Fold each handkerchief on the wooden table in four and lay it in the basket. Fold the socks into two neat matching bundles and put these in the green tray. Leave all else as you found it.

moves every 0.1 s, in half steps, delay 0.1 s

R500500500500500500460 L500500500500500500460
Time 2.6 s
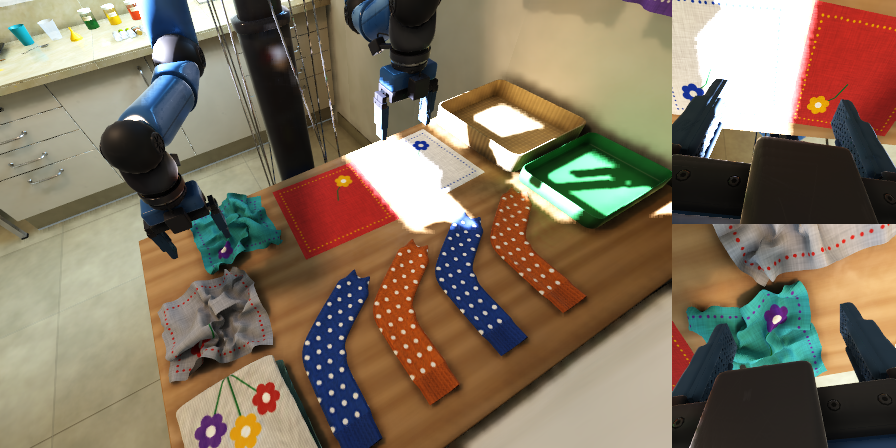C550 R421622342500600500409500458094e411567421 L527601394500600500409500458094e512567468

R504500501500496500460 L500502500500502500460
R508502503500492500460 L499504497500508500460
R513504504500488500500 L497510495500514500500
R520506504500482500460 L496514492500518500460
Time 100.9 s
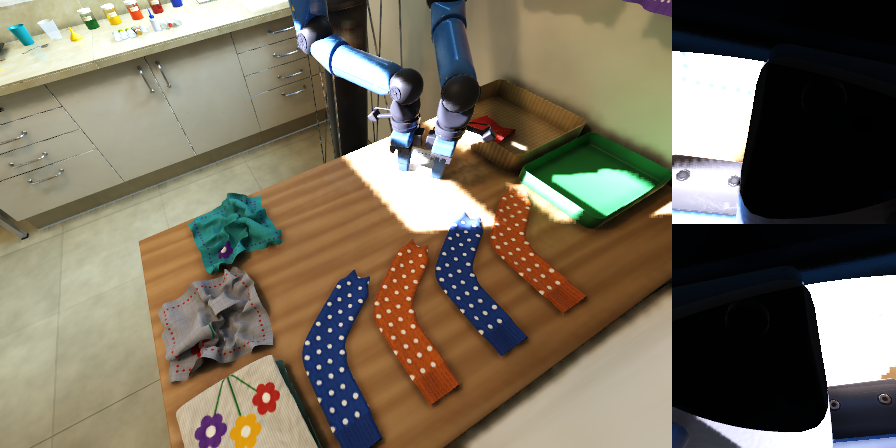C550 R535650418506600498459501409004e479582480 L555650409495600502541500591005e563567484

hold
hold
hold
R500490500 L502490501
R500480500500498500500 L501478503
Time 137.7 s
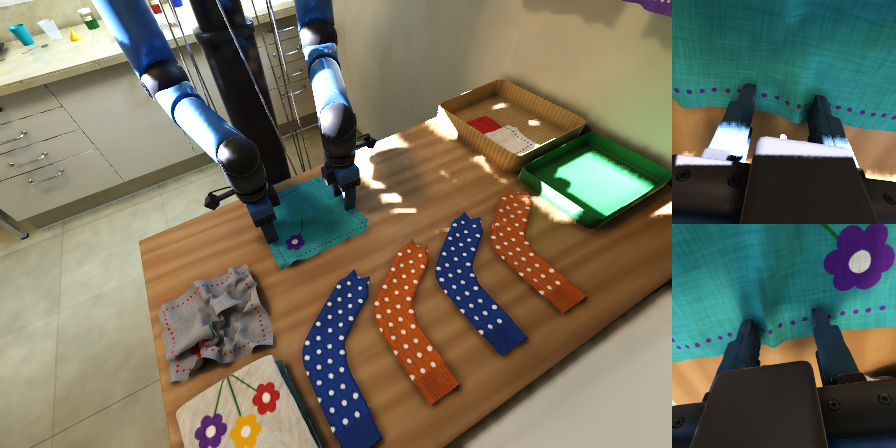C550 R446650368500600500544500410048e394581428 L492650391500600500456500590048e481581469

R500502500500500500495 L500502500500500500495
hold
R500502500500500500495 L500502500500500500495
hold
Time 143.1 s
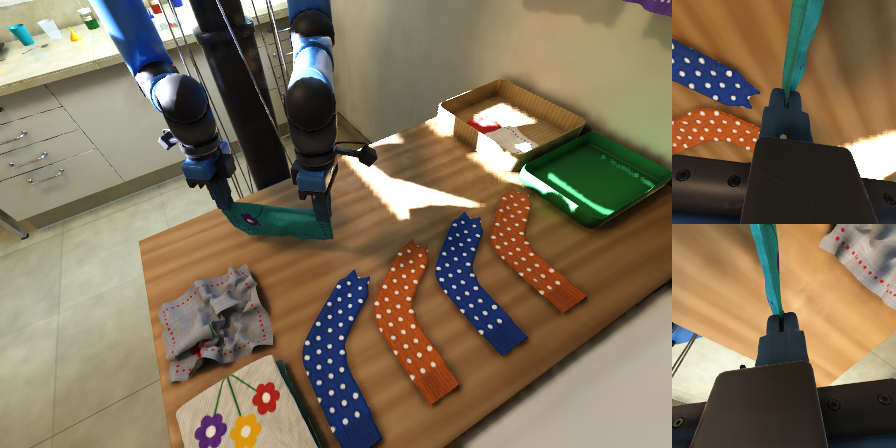C550 R430620364497599490476489404002e388582434 L483620351497599489524511597002e481567437

R501502503496514501500 L491502476496516501500
R503502503497510501500 L496500482497512501500
R501500503498506499500
L501500498498502499500
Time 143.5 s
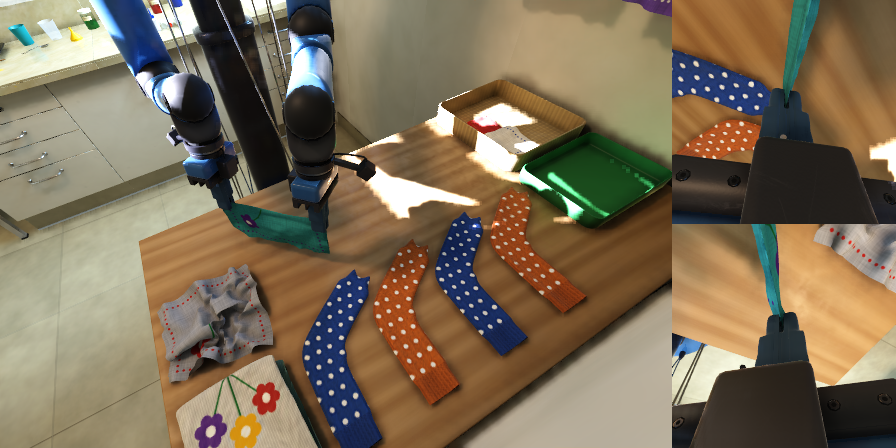C550 R430621365495599487466486407002e387583435 L481621346495599487534514593002e481564433

hold
hold
R500500500
hold
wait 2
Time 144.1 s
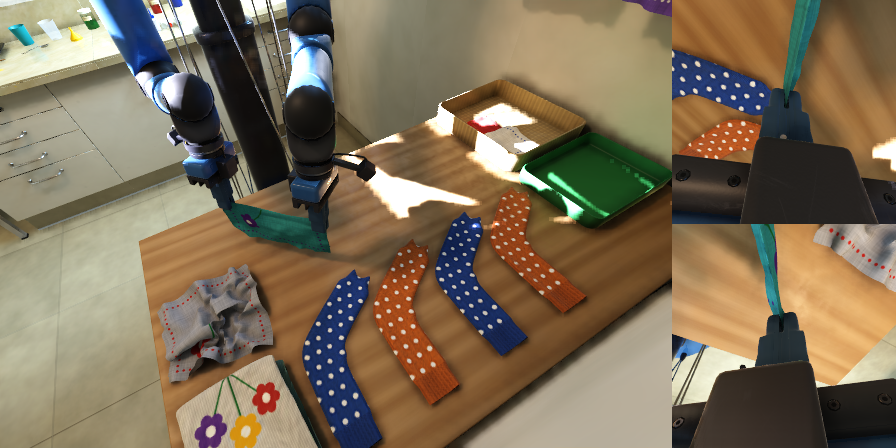C550 R430621365495599487466486407002e387583435 L481621346495599487534514593002e481564433

hold
R502506507497500501500 L502506507497500501500
R506516515492500504500 L506516515493500502500
R508524526488500504500 L509526524488500504500
R510530533485500506500 L511530531485500506500
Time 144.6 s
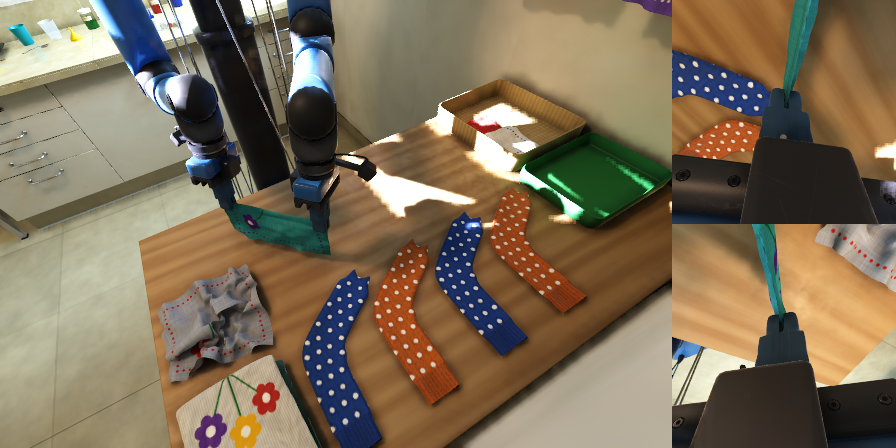C550 R431623366494599484466483407002e386583436 L482623347494599484534517592002e481567436

R513534536483500507500 L513534538483500507500
R514536539481500506500 L514534539481500506500
R514534541481500506500 L516534539481500506500
R514534541481500506500 L514534541480500508500
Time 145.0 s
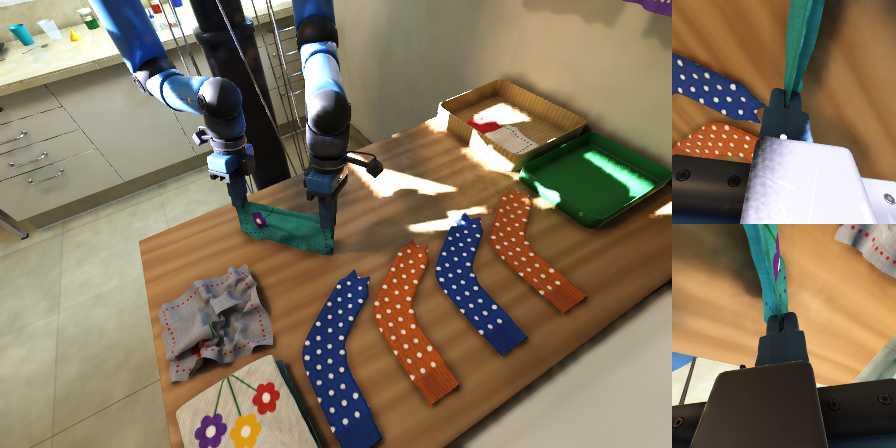C550 R434630374489595472467470410002e381583443 L485630355490596472533530590002e483575450

R514534539481500506500 L514534539480500508500
R514534539481500506500 L514534539481500506500
R514534541484500505500 L514536539481500506500
R514536541484500505500 L514536539481500506500
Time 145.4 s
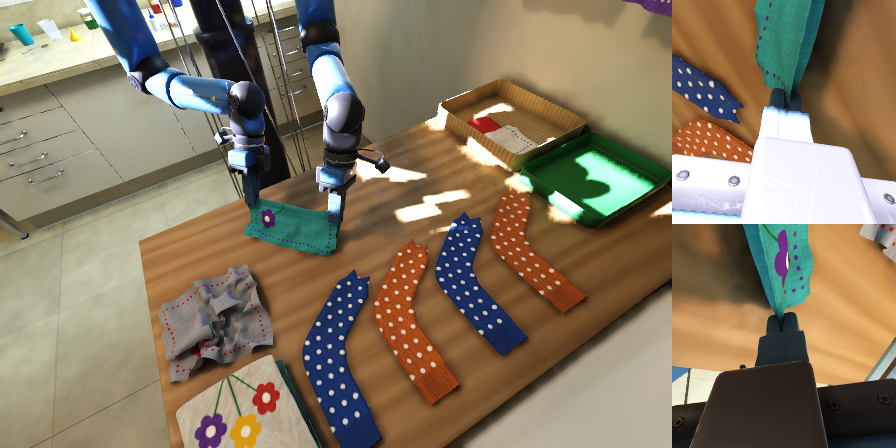C550 R437638382484589458469455416002e376583446 L488637363485590459531544584002e483580466

R515534537485500506500 L514534539484500505500
R512530534487500506500 L513532536485500506500
R510524527490500505500 L510526527488500504500
R506518519493500502500 L507518517493498502500
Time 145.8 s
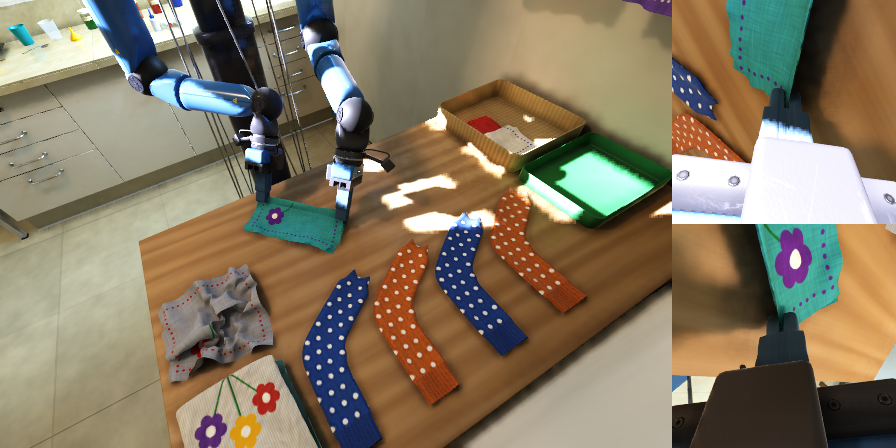C550 R440645391481583448471444422002e376583445 L491645372480583448529556578002e482583478

R503510509 L503508509
L501502503498500499500
R498500499500500500500
hold
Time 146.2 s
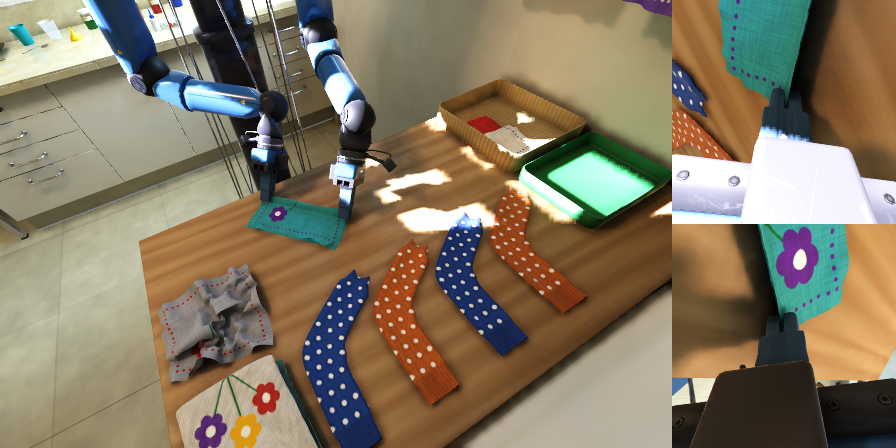C550 R441648393480581445472442424002e377583444 L492648374480581445528559576002e481583481

R500498500499500502522 L500498500500500500522
hold
R500498500500500500500
L499498497
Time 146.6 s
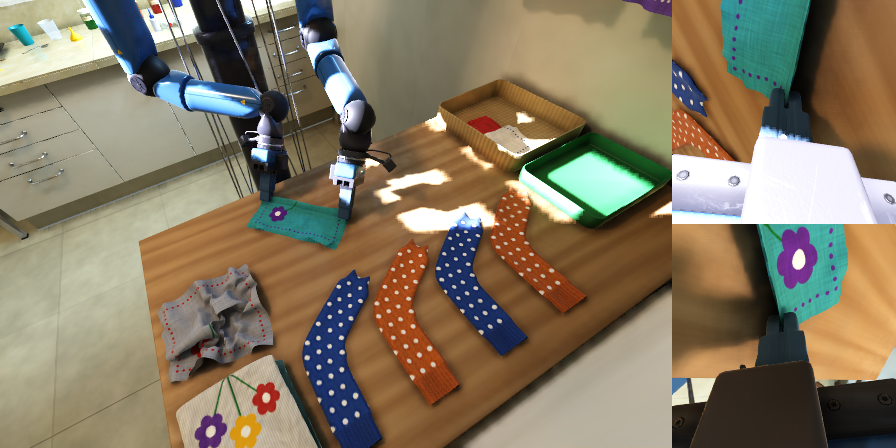C550 R441648393479581445472441424002e377583444 L492648374480581445528559576002e481583481

R499498497
L498498499
R499498497 L500498500
L501496498
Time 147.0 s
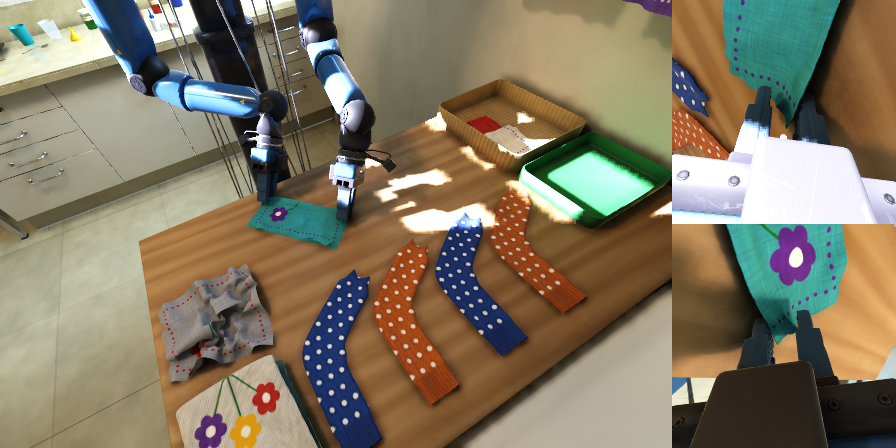C550 R441647393480581445472441424024e377583444 L492647374480581445528559576024e481583481

R500496500 L499496497
hold
hold
hold
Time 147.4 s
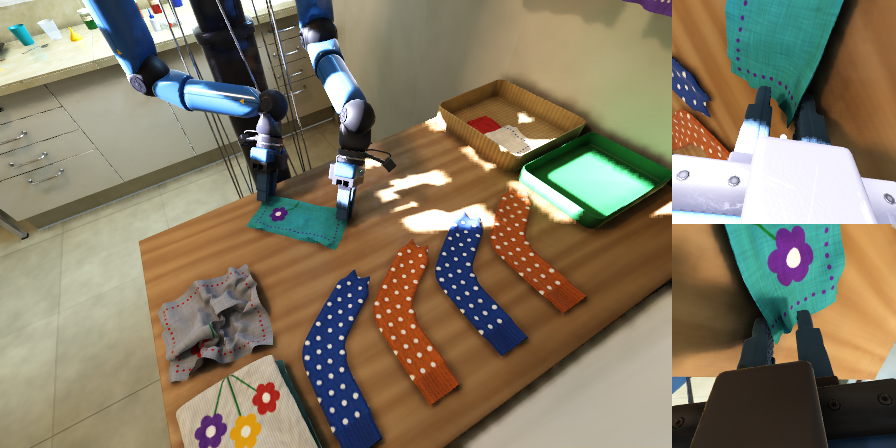C550 R441647393480581445472441424024e377583444 L492647373480581445528559576024e481583481

R506498515504500499500 L506498515504500499500
R510496527509500497500 L511496529509500499500
R511488529513500494500 L513488532512500496500
R510480527515500494500 L510480527516500495500
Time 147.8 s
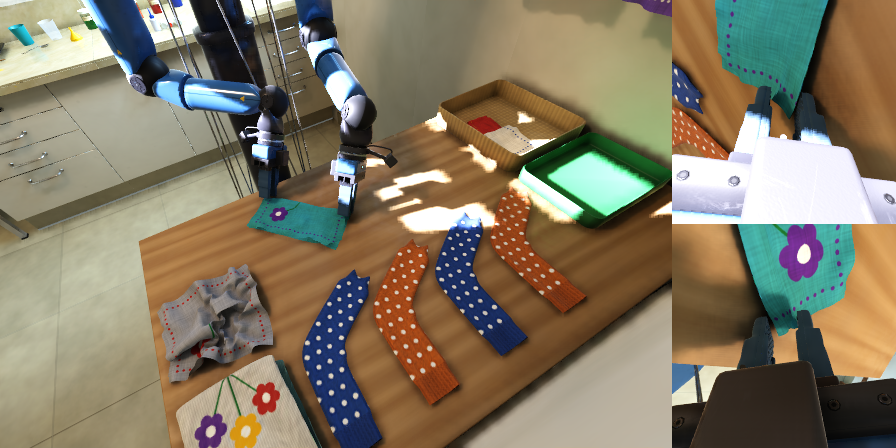C550 R442646396481584449471445421024e377583444 L493646378481583448529555578024e481583483

R506472519516500495500 L507472517517500493500
R502468511515500494500 L503468509515500494500
R501480504509500497500 L501478504509500497500
R502494501
